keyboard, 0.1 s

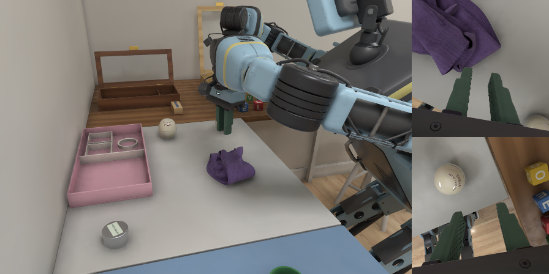R 91 290 1049, 0 100 0, -5 0 100, 40. L 53 351 782, 1 100 0, -58 1 81, 22. Base. Camera 452, 0 44 90, 100 -1 0

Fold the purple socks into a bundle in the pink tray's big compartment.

L> a1 s1 q7
